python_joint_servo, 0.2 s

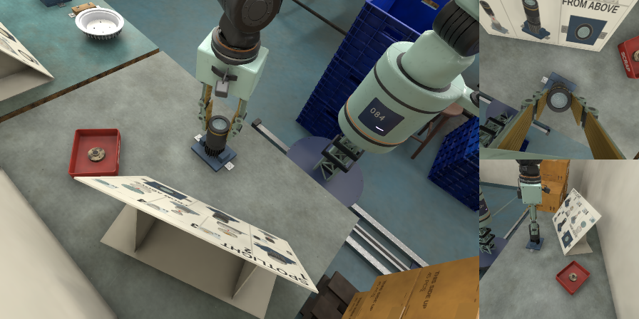R joints 25 40 107 0 33 135, 705 -311 131, -1 0 -100, 36 -93 0, 58. Torso joints 167. Base. Camera 1058 -59 678, -49 -23 -84, -66 73 19
arm.servo_j([0.430, 0.702, 1.872, -0.008, 0.571, 2.351])
arm.gripper.move(0.058)
torso.move(0.167)
base.move(0.000, 0.000, 0.000)

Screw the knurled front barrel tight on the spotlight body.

arm.servo_j([0.429, 0.700, 1.878, -0.004, 0.560, 2.593])
arm.gripper.move(0.068)
